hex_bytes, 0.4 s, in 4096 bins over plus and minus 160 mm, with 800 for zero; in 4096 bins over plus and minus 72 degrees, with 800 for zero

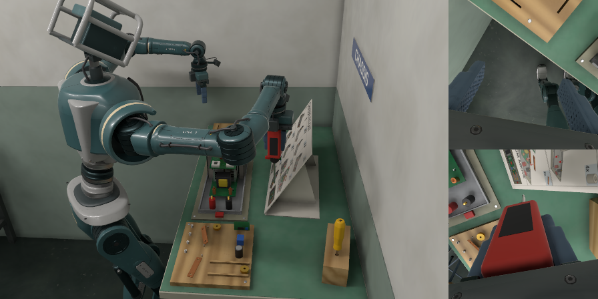R 130 722 1227, 1 100 3, 97 -1 -24, 42. L -132 780 1771, 0 100 0, 29 0 -96, 84. Base. Camera 995, -2 51 86, 100 4 0

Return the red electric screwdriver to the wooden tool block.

57ABE0874800800800B5B8008008008008008003BC800800800
